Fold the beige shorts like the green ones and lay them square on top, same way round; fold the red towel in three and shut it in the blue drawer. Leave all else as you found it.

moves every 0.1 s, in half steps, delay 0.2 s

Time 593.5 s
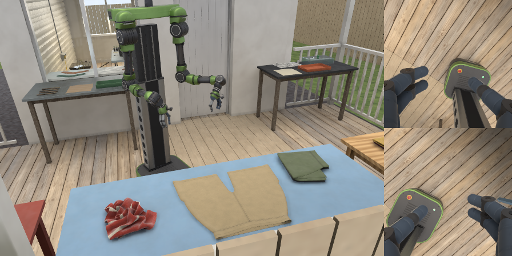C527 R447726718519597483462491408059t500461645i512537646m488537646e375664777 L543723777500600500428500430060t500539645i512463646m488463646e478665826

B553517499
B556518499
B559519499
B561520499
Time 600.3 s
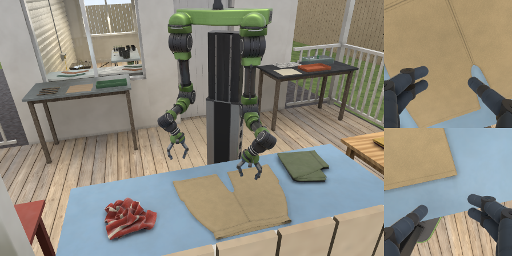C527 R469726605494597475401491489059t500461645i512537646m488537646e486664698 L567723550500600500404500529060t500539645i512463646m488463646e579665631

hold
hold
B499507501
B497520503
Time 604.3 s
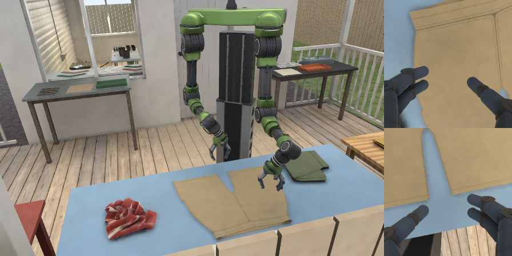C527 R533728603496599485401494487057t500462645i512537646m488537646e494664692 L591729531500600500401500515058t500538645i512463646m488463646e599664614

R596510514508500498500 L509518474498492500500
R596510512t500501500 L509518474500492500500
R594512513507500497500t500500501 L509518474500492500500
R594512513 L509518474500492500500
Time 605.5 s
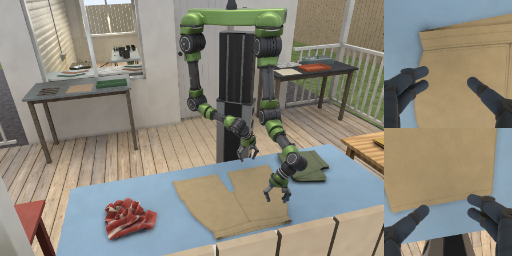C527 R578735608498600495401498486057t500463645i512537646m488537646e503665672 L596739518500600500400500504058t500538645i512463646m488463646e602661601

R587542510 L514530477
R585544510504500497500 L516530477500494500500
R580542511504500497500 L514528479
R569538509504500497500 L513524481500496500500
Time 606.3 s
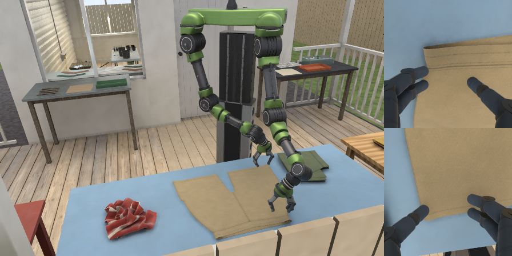C527 R602747610499600499401499486057t500463645i512537646m488537646e521661659 L600748511500600501400500499058t500538645i512463646m488463646e605657589

hold
R501500504 L500498502500500500500
hold
hold
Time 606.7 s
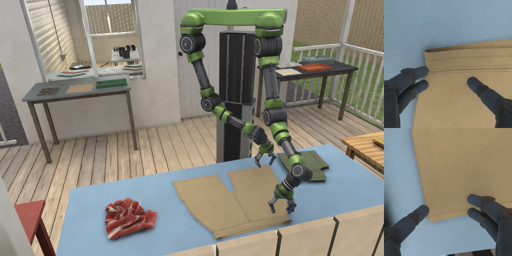C527 R605748610500600499401500486057t500463645i512537646m488537646e524660657 L601749510500600500400500498058t500538645i512463646m488463646e605656588

hold
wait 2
R499498504 L497496505
hold
hold
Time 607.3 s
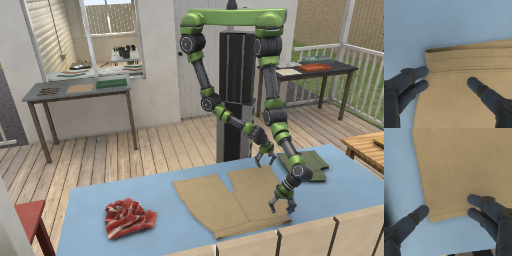C527 R605749610500600499401500486057t500463645i512537646m488537646e524660657 L601749510500600500400500498058t500538645i512463646m488463646e605656587

L498498502
hold
hold
hold
R498510502502500500500 L497506505
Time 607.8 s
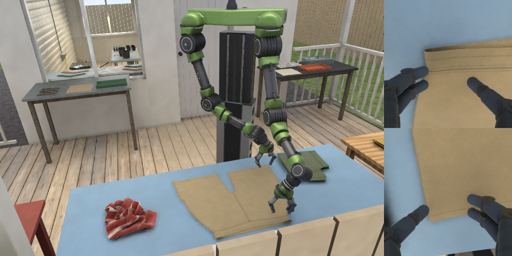C527 R605748611500600499401500486057t500463645i512537646m488537646e524660657 L601749510500600500400500498058t500538645i512463646m488463646e605656588

R496518503 L495516507
R496528503 L492524510
R496530501 L492528510
R496532501 L492530512500498500500
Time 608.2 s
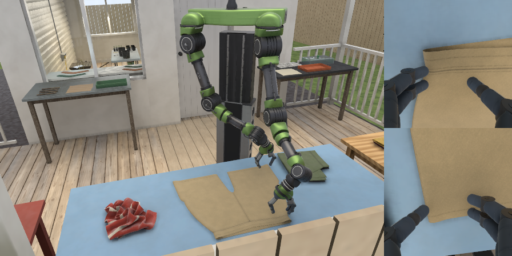C527 R605750611500600500401500486057t500463645i512537646m488537646e525659656 L601750510500600500400500498058t500538645i512463646m488463646e605656587

R496530501 L492528512
R496522503 L494520509
hold
hold
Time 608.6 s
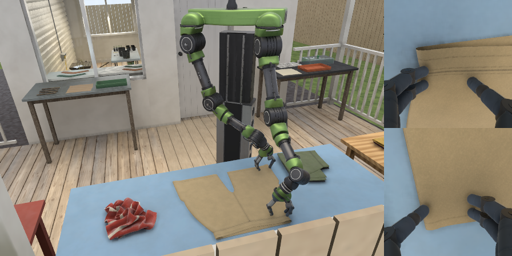C527 R605755611500600501401500486057t500463645i512537646m488537646e527658655 L599755512500600500400500498058t500538645i512463646m488463646e605655586

hold
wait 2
R500502502 L498500502
R500504502 L498502502
R500506502 L498504502
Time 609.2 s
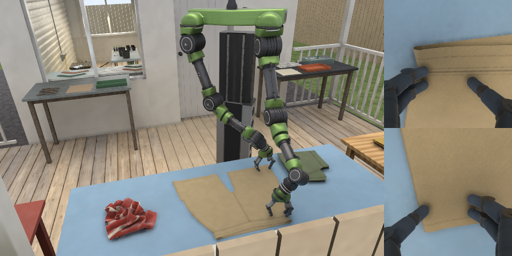C527 R605756611500600500401500486057t500463645i512537646m488537646e527658654 L599756512500600500400500498058t500538645i512463646m488463646e605655585

R498506502 L500506502
R498508502 L500506502
R498508502i500499500m500499500 L500506502
hold
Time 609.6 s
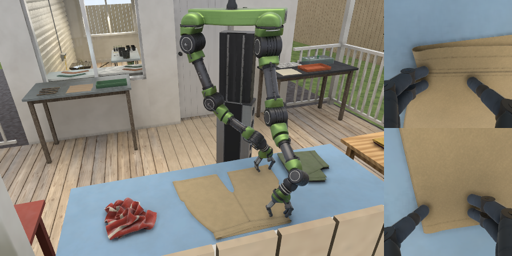C527 R605757611500600500401500486057t500463645i512537646m488537646e528658654 L599757512500600500400500498058t500538645i512463646m488463646e605654584

R498506502 Li500501501
R498504502t500500501 L498502502
Lm500501501
Ri500498501m500498501 Lt500499501
hold
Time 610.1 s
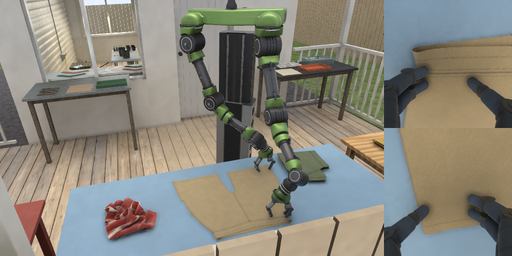C527 R605757611500600500401500486056t500463646i512537646m488537646e529657653 L599757512500600500400500497057t500538645i512463646m488463646e605654583

Li500501501
Rt500499500
Ri500498500m500498500 Lt500499500
hold
Lm500501500
Ri500498500
Rt500501500
R498504502t500506499i500495499m500495499 Lt500494498i500505499m500505499
Rt500511498i500491499m500491499 Lt500488498i500509499m500509499
Rt500515497i500489498m500488498 L499502504t500485497i500512498m500511498
Rt500513497i500489498m500489498 L499500504t500486497i500512498m500512498
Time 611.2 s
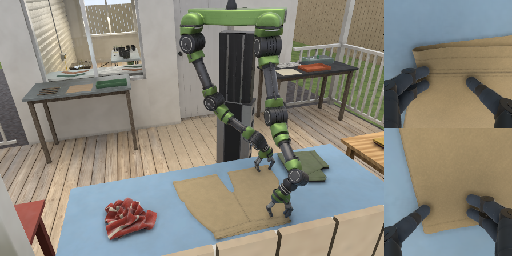C527 R605757611500600500401500486054t500464646i512536646m488536647e529657653 L599757512501600500400501497055t500536646i512464647m488464647e605654584

Rt500508499i500491499m500492499 Lt500491498i500509499
R497502505t500502500i500495500 Lt500497500i500505500m500505500
R499504504t500499501i500498501m500498501 L499500504t500501502i500502501m500502501
Rt500498501 Lt500502502m500500501
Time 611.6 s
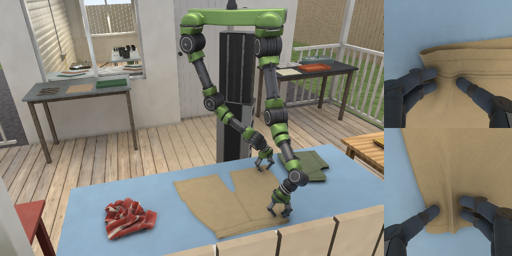C527 R605757610500600500401500486027t500480643i512525645m488524645e529657653 L599757512500600500400500498026t500520642i512477644m488477645e605654584

Rt500498502m500500501 L498502502i500500501
Rt500498501i500500501 Lt500501501i500500501
Rt500498501 Lt500501501
Lt500502501m500499501
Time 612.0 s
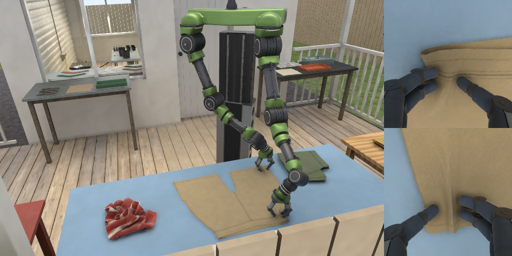C527 R605757610500600500401500486029t500477644i512525645m488524645e529657653 L599757512500600500400500498027t500522644i512477645m488478645e605654584

R497504505t500497501i500501501m500501501 Lt500503500i500498501m500498501
Rt500495501i500503501m500503501 Lt500506500i500496501m500495501
Rt500494501i500504501m500505501 Lt500507501i500494501m500494501
Rt500495500i500504501 Lt500507501i500494501m500493501
Rt500496500i500504501m500505501 L501502504i500493502m500493501
Rt500497500i500504501m500505501 Lt500505501i500493502m500494501
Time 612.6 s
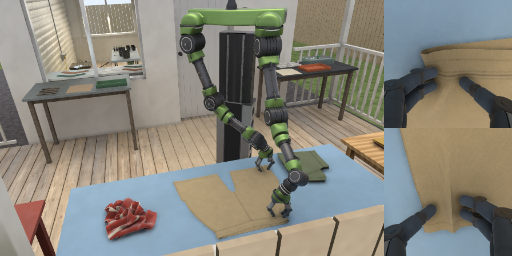C527 R605757610500600500401500486035t500473645i512526646m488525646e529657653 L599757512500600500400500498033t500526645i512476645m488476646e605654583

Ri500505501m500505501 Lm500494501
Ri500502501m500502501 Lt500501500i500497501m500498501
Rt500505499i500497500m500497500 L499502504t500495499i500502500m500503500
Rt500511498i500493499m500493499 Lt500490498i500505500m500507499
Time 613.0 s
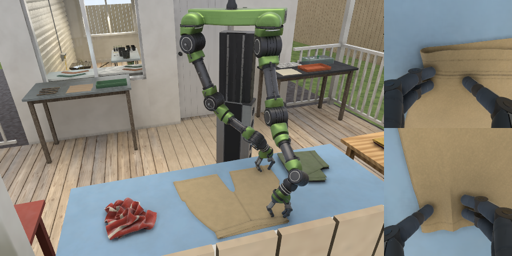C527 R605757610500600500401500486041t500469645i512528646m488528646e529657653 L599757512500600500400500498041t500530646i512473646m488471646e605654584

R497506505t500516496i500489498m500489498 Lt500488497i500508499m500509498
Rt500515495i500487497m500488497 Lt500488497i500510498m500510498
Rt500511497i500489498m500489498 Lt500490497i500509498m500509498
Rt500504499i500493499m500493499 Lt500494499i500507499
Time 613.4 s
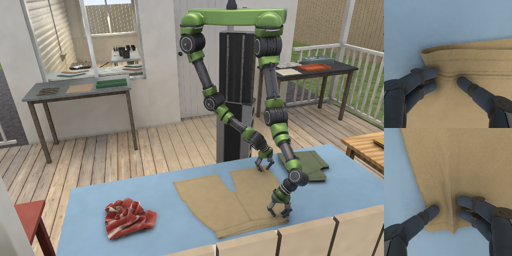C527 R605757610500600500401500486026t500479643i512523645m488522645e529657653 L599757512500600500400500498028t500522644i512477646m488476646e605654584

Rt500500502i500497501m500497501 Li500504500m500504500
R496504503t500497502i500499501m500500501 L500500502t500501501i500501501m500501501
Rt500496502i500500501m500501501 L500502502t500502502m500499502
Rt500497502i500501501m500502501 Lt500503502i500499501
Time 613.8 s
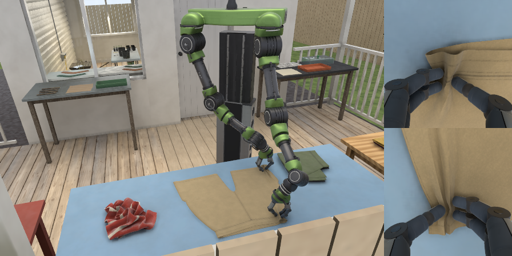C527 R605758611500600500401500486010t500487642i512515644m488514644e529657653 L599758512500600500400500498012t500514642i512485644m488485644e605654584

Rt500497502 Lm500498501
Rt500498502i500502502m500503502 Lt500502501i500498502
Rt500498502i500503502 Lt500502501
Rt500497502i500504502m500504502 Lt500503501i500496502m500497501
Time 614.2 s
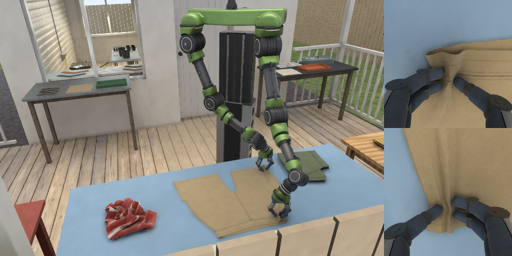C527 R605757611500600500401500486014t500483644i512515645m488514645e529657653 L599758512500600500400500498014t500516644i512485645m488485645e605654583

Rt500501500i500500501m500500501 Lt500499500i500498501m500500501
R497506505t500505498i500497499m500497499 Lt500495499i500501500m500502500
R497504505i500497500m500497500 L498502502t500494498i500502500m500503499
Lt500493498i500504500m500505499
R497504505t500508497i500494498m500494498 Lt500489496i500508498m500509498
Rt500513495i500489496m500489496 Lt500488495i500509497m500510497
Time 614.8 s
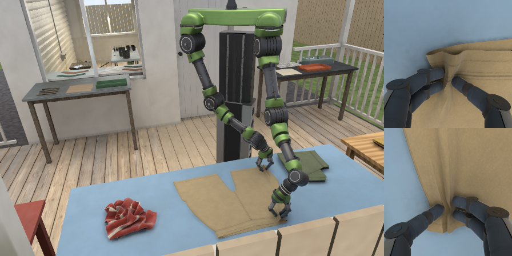C527 R605757611500600500401500486011t500485644i512514645m488513645e529657653 L599758512500600500400500498010t500513643i512486645m488486645e605654583

Rt500517492i500484494m500485494 Lt500485493i500512496m500513496
Rt500515493i500485494m500486494 Lt500484492i500512496m500513495
R498504502t500515493i500486494m500486494 Lt500484492i500513495m500515494
Ri500486494m500485494 L500502502
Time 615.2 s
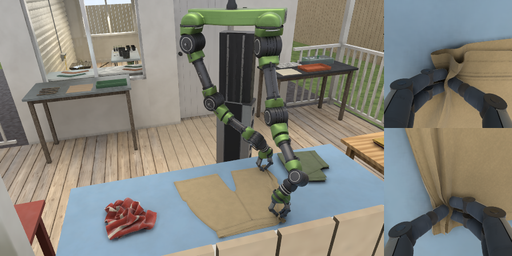C527 R605758611500600500401500486000t500493641i512510644m488509644e529657653 L599758512500600500400500498000t500508642i512491643m488490644e605654583

Rt500514493i500485494 Lm500514494
R499506504 Li500512495m500513494
Lt500486493m500513495
R499504504 Lt500485492m500514494
Rt500515492 Lt500483491i500513494m500515493
L500504502i500514494
Rm500485493
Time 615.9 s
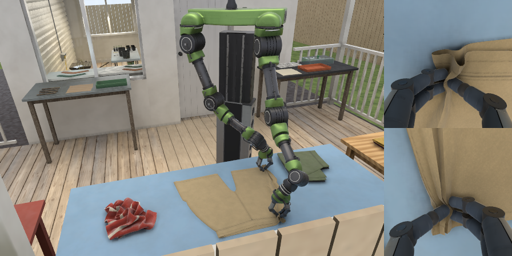C527 R605758611500600500401500486000t500494641i512509644m488509644e529657653 L599758512500600500400500498000t500507642i512491644m488491645e605653583

L500502502
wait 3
R496496503 L498498502
R494488503502498498500 L498492502
R493472503501500496500i500485493 L498484502500498498500
R490458502501500494500m500485493 L496476501
R486442501500500492500 L494468501499496496500
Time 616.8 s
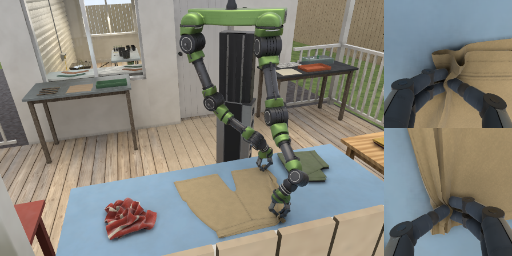C527 R605757611500600500401500486000t500494641i512509644m488508644e528658653 L599758512500600500400500498000t500507642i512492644m488491644e605654583

R480436500502500489500 L492464502501496494500
R475432499502498489500 L492462502501496494500m500515493
R473434497502498487500 L492464502501496494500
R469436496502498487500 L492468500501494494500
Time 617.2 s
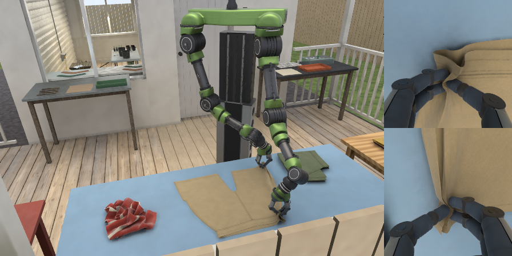C527 R603750610504600501401504486000t500494641i512509644m488508644e522660657 L599754512502600500400502496000t500506641i512492644m488492644e604656588

R466440494504498487500i500485493 L492470500501494494500
R460442493504498487500 L490470500501494494500
R456444492504498487500 L488470500501494494500
R449444489504498487500 L488470500499494494500
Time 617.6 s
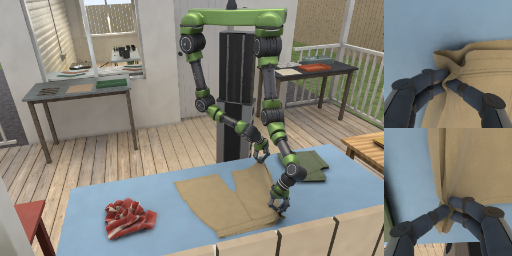C527 R599741610510600502402510485000t500494641i512509644m488508644e514663662 L598749511505600501400505494000t500506641i512492644m488492644e602658591

R445446490504498487500 L488472500501494494500
R440448487501498485500i500485493 L485474499501494494500
R439452487501498485500 L485476499501494494500
R432454485502498487500 L483478497501494494500i500514494
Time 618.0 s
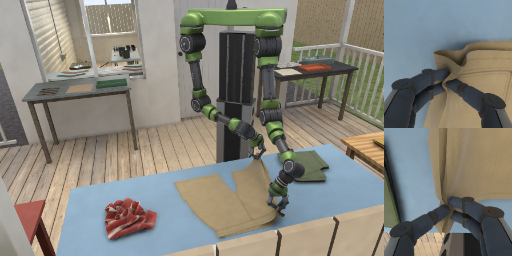C527 R592732608517598505403518484000t500494641i512509644m488508644e508664666 L596745511508600501401508490000t500506641i512492644m488492644e601659593

R430456485504498487500 L484480499501494496500
R432462487504498489500 L485482497499494496500
R439468487502498489500 L485486499499496496500t500484491
R449476489500498492500 L488488500499496496500
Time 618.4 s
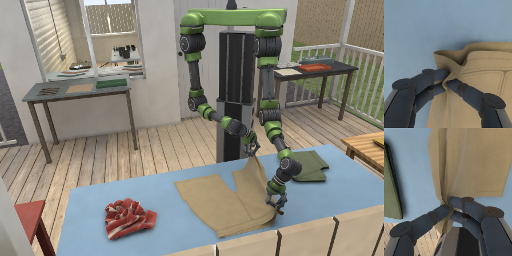C527 R584725606524597506404524484000t500494641i512509644m488508644e503665670 L594742511511599502401511488000t500506641i512492644m488492644e600659594

R460482491501500494500 L490492500
R473488495 L494494501
hold
hold
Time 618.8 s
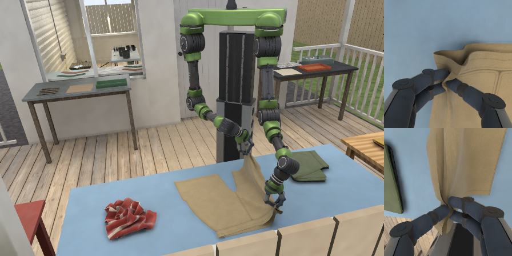C527 R574720603529595507406530483000t500494641i512509644m488508644e501665673 L592740510513599503402513485000t500506641i512492644m488492644e599659595

hold
hold
hold
hold
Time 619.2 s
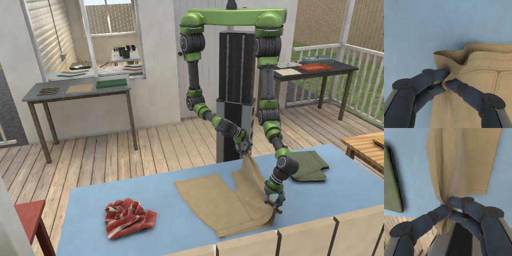C527 R572720603530595507406531484000t500494641i512509644m488508644e500665673 L592740510513599503402513485000t500506641i512492644m488492644e599659595

B502497500
B508490500
B518479501
B527468501
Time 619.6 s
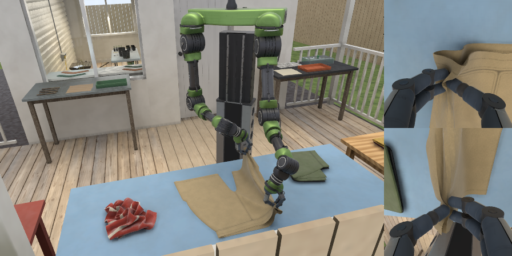C527 R572720603530595507406531484000t500494641i512509644m488508644e500665673 L591740510513599503402513485000t500506641i512492644m488492644e599659595

B534458501
B538452501
B541450501
B540452501
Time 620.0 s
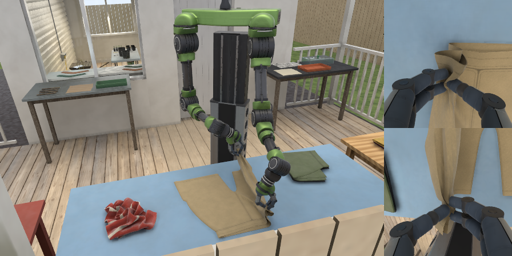C527 R561720600529595507406530483000t500494641i512509644m488508644e485665670 L581739508513599503402513484000t500505641i512492644m488492644e584659591

B537456501
B531462501
B524471500
B515481500
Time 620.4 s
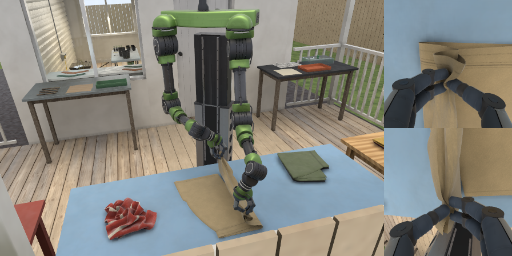C527 R531720593530595508406531483000t500494641i512509644m488508644e460665663 L551740500514599503402514484000t500505641i512492644m488492644e559659585

hold
hold
hold
R506500501
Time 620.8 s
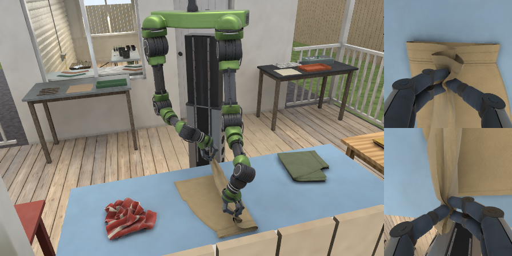C527 R520720590530595508407531483000t500494641i512509644m488508644e449665661 L540740498514599503402514484000t500505641i512492644m488492644e548659583

hold
hold
hold
hold
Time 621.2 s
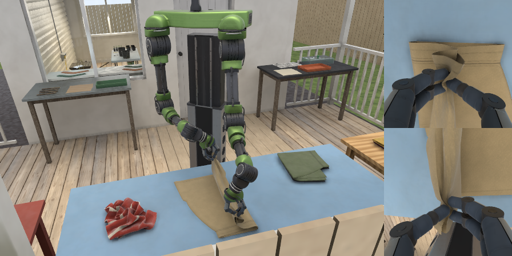C527 R522720591530595507406530483000t500494641i512509644m488508644e449665660 L542740498513599503402513484000t500505641i512492644m488492644e548659583

hold
hold
hold
hold
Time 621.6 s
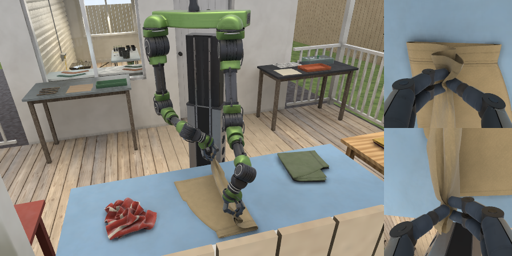C527 R521720590530595508406531483000t500494641i512509644m488508644e449665660 L541740498513599503402514484000t500505641i512492644m488492644e548659583

hold
hold
hold
hold
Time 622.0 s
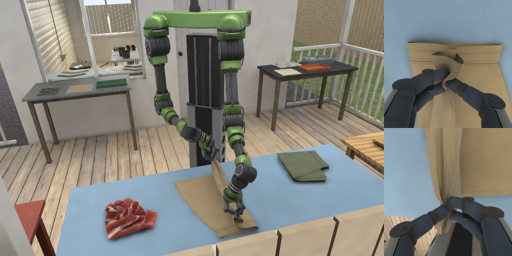C527 R521720591530595508406531483000t500494641i512509644m488508644e449665660 L541740498513599503402513484000t500505641i512492644m488492644e548659583

hold
hold
R492502501500500498500 L498498502500498498500
R482504499499500496500 L494500501499498496500
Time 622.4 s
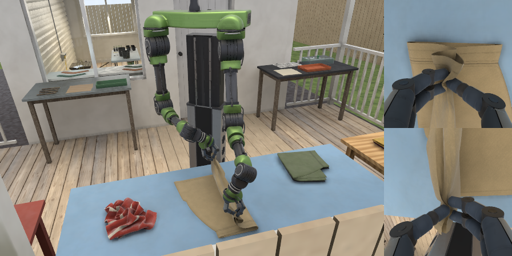C527 R521720591530595508406531483000t500494641i512509644m488508644e449665660 L541740498513599503402513484000t500505641i512492644m488492644e548659583

R469510496501498494500 L490502502501496492500
R458516494501498492500 L488504500500494490500
R445524490500496490500 L486506501501492486500
R437530489500496488500 L484508499501490484500
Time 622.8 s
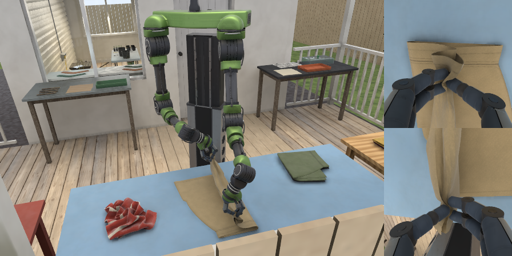C527 R519721590532595508407533483000t500494641i512509644m488508644e449665661 L541740498515599503403516483000t500505641i512492644m488492644e548659583

R433534488500496488500 L482512499501490482500
R433538488502496487500 L482514499501490482500
R435540488502496487500 L482514499501490482500m500515493
R437542487501496486500 L482516499501490482500
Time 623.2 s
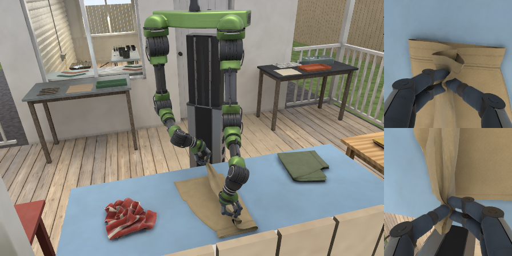C527 R510725588537592509410538481000t500494641i512509644m488508644e448665661 L539742498523597505405524478000t500505641i512492644m488492644e546659582

R439544487499496486500 L482516499500490480500
R441546489499496486500 L484518499500490480500
R443548488499496486500 L484518499500490480500
R447550489499496486500 L484520499500490478500
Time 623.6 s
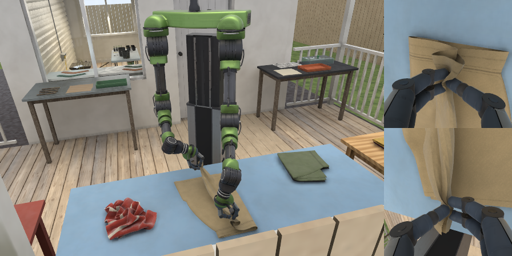C527 R501731586543590510413544480000t500494641i512508644m488508644e448665659 L536744497532595507409532474000t500505641i512492644m488492644e543658580

R449554489499494486500 L484522499500490478500
R451558491499494486500 L484524499500490476500
R451560491499494486500 L486526499498488476500
R454562492499494486500 L486528499500490476500
